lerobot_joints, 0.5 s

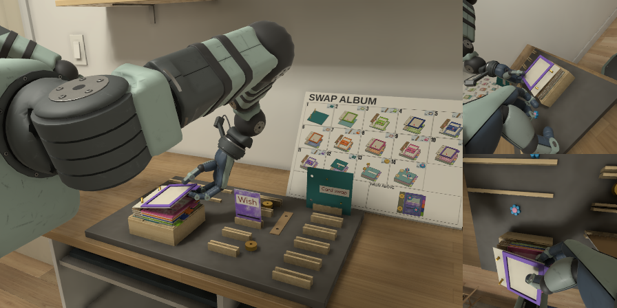R joints 106 18 46 75 38 -60 27, 460 -52 114, -67 70 -26, 16 -20 -97, 12, tips 13 28 105, 18 53 106, 4 52 106, -10 51 103. L joints 124 39 35 106 15 -32 -105, 458 139 126, 0 -1 -100, 1 100 -1, 24, tips 13 -14 91, 14 -64 91, 5 -36 62, -8 -34 55. Torso joints 710. Base. Camera -209 -526 470, 83 45 -33, 47 -88 -3
{"right_j1.pos": 105.7, "right_j2.pos": 17.9, "right_j3.pos": 46.4, "right_j4.pos": 74.9, "right_j5.pos": 38.5, "right_j6.pos": -60.0, "right_j7.pos": 27.4, "right_grip.pos": 15, "right_thumb_x.pos": 12.8, "right_thumb_y.pos": 27.7, "right_thumb_z.pos": 104.6, "right_index_x.pos": 18.0, "right_index_y.pos": 52.8, "right_index_z.pos": 105.6, "right_middle_x.pos": 3.7, "right_middle_y.pos": 51.9, "right_middle_z.pos": 105.5, "right_ring_x.pos": -10.4, "right_ring_y.pos": 50.8, "right_ring_z.pos": 102.5, "left_j1.pos": 124.2, "left_j2.pos": 38.8, "left_j3.pos": 34.7, "left_j4.pos": 105.6, "left_j5.pos": 14.6, "left_j6.pos": -31.7, "left_j7.pos": -104.5, "left_grip.pos": 29, "left_thumb_x.pos": 13.0, "left_thumb_y.pos": -14.0, "left_thumb_z.pos": 90.9, "left_index_x.pos": 13.6, "left_index_y.pos": -64.3, "left_index_z.pos": 91.1, "left_middle_x.pos": 5.3, "left_middle_y.pos": -36.2, "left_middle_z.pos": 62.4, "left_ring_x.pos": -8.4, "left_ring_y.pos": -33.9, "left_ring_z.pos": 55.1, "t1.pos": 710.0, "forward.pos": 0.0, "left.pos": 0.0, "turn_left.pos": 0.0}

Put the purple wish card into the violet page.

{"right_j1.pos": 106.1, "right_j2.pos": 17.8, "right_j3.pos": 45.8, "right_j4.pos": 74.0, "right_j5.pos": 38.6, "right_j6.pos": -61.2, "right_j7.pos": 26.8, "right_grip.pos": 17, "right_thumb_x.pos": 12.5, "right_thumb_y.pos": 26.8, "right_thumb_z.pos": 104.6, "right_index_x.pos": 18.0, "right_index_y.pos": 52.4, "right_index_z.pos": 105.6, "right_middle_x.pos": 3.7, "right_middle_y.pos": 52.7, "right_middle_z.pos": 105.5, "right_ring_x.pos": -10.4, "right_ring_y.pos": 51.8, "right_ring_z.pos": 102.6, "left_j1.pos": 124.2, "left_j2.pos": 38.8, "left_j3.pos": 34.7, "left_j4.pos": 105.6, "left_j5.pos": 14.6, "left_j6.pos": -31.7, "left_j7.pos": -104.5, "left_grip.pos": 30, "left_thumb_x.pos": 13.0, "left_thumb_y.pos": -14.3, "left_thumb_z.pos": 90.9, "left_index_x.pos": 13.6, "left_index_y.pos": -64.4, "left_index_z.pos": 91.1, "left_middle_x.pos": 5.3, "left_middle_y.pos": -37.0, "left_middle_z.pos": 61.6, "left_ring_x.pos": -8.4, "left_ring_y.pos": -33.5, "left_ring_z.pos": 54.7, "t1.pos": 710.0, "forward.pos": 0.0, "left.pos": 0.0, "turn_left.pos": 0.0}
